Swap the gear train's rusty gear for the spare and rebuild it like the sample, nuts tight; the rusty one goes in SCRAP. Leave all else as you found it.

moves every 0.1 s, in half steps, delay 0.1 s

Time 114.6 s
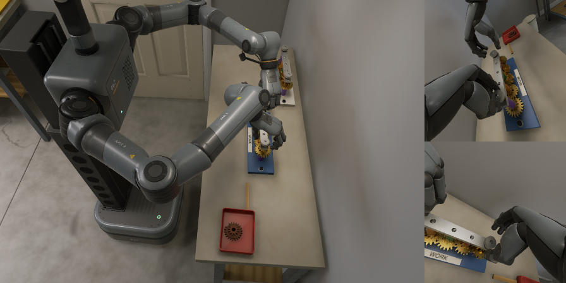C556 R547709393500600499597500476057t517509624i527583625m506583625r485579621e469658327 L551716438501600500486500599016t512470622i525433626m506441624r487443621e484674521

R481478492500494500500 L490498499500520502500t508475490i498526489m500503498
R483478492500496500500 L488498499500518500500t510477492
R482476494500496500500 L488498499500518500500
R481476492500494500500 L488498501500520502500
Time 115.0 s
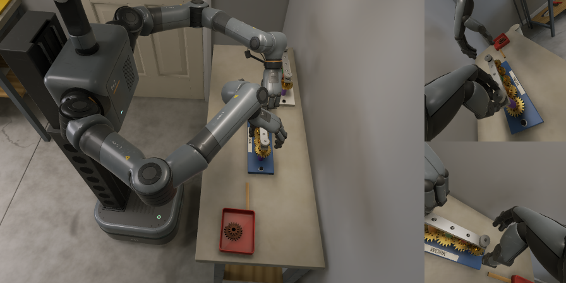C556 R544705391500600499598500479069t517504624i527590625m506590625r484589621e466656324 L551716438501600500500500600014t512469622i525433626m506443622r487443621e486675518

R475482490500492500500 L488498501502520502500t509475491i498527490m500501500
R471488487500492500500 L488498501502518500500
R471490487500490500500 L486498501500518500500
R471488487500490500500 L486498503500520502500
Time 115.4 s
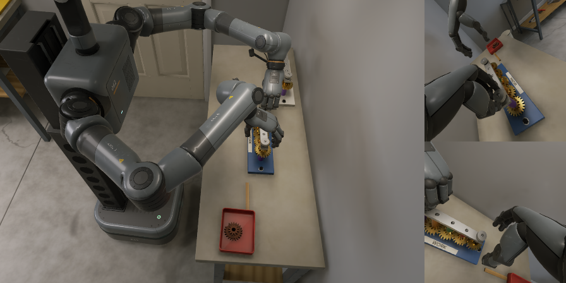C556 R539702388500600499599500485069t517504624i528590625m506590625r484590621e461655320 L551716438501600500512500599014t515469622i525433626m506443623r487443621e488675516

R503498506500504500500 L496496502500494500500
Li498529489
Lt507475490i498527489m500503498
L494498503
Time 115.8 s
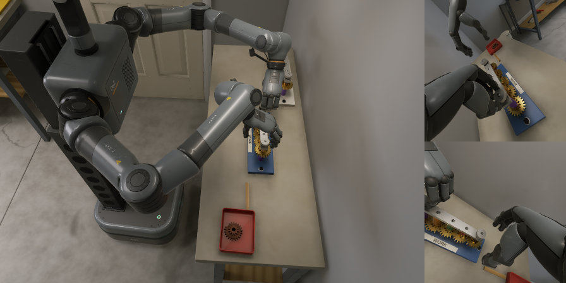C556 R540702389500600499599500485069t517504624i528590625m506590625r484590621e463655321 L551716438501600499511501599014t514469622i525433626m506443623r487443621e487675516

hold
L496498500500500500500t508477491i498525491m500501500
hold
Li498527489
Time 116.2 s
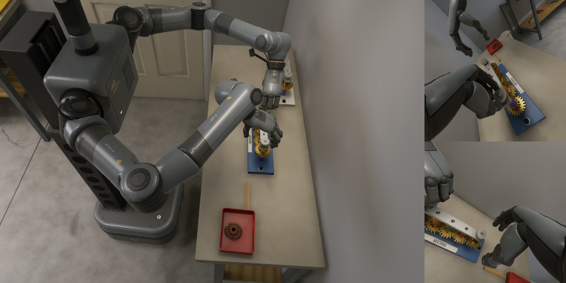C556 R539702389500600499599500485069t517504624i528590625m506590625r484590621e463655321 L552716438501600499511501599013t515469622i525433626m506445621r487443621e487675516

hold
L498498500500500500500
hold
hold
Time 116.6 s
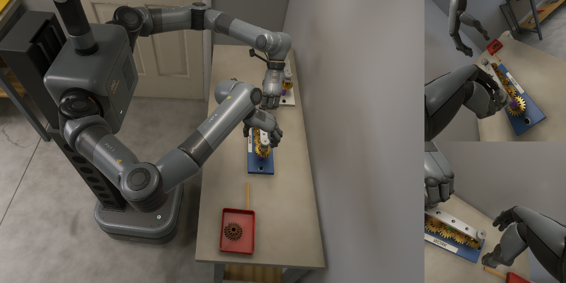C556 R539702389500600499599500485069t517504624i528590625m506590625r484590621e463655321 L552716438501600499511501599013t515469622i525434626m506446622r487443621e487675516

Lt508477491i498526490
hold
Lt504487496i499515496
Lt500499500i500501500
Lt500501500i500499500m500499500r500499500
Lt500501500i500499500m500498500r500498500
R498500500 Lt500501499i500499499m500497500r500497500
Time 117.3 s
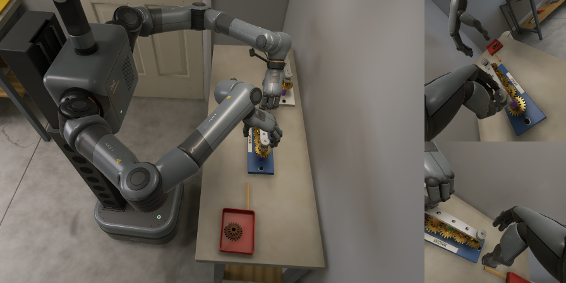C556 R539701389500600499599500485069t517504624i528590625m506590625r484590621e463655321 L552716438501600499511501599016t515471623i525431626m506445622r487443621e487675516

Lt500502499i500498499m500496500r500496500
Lt501508500i501494499m500488502r499488500
Lt502512501i501492499m500485502r499488500
Lt502508501i500496499m500487502r499488500
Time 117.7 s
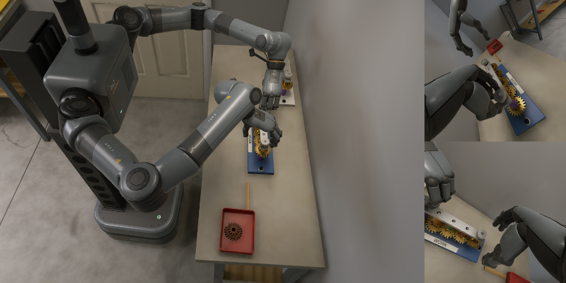C556 R539702389500600499599500485069t517504624i528590625m506590625r484590621e462655321 L551716438501600499511501599027t515476622i526427625m506437623r486435621e487675516

Lt501503501i500499500m500492501
Li500501500
Li500501500
L494500501
